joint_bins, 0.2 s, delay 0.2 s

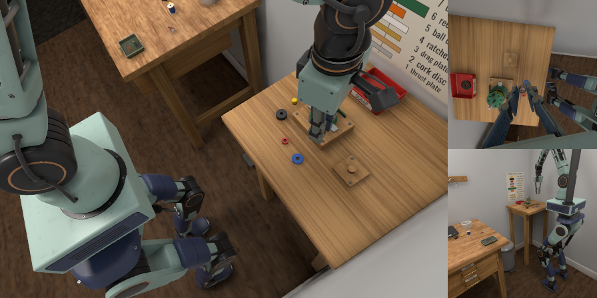R joints 3 25 -20 106 10 51 40, 466 -159 994, 0 0 -100, -93 -37 1, 21. Torso joints 380. Base. Camera 246 -355 1479, 8 48 -87, 85 -49 -19

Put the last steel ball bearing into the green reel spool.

120 139 131 110 129 135 141 20 128 128 128 128
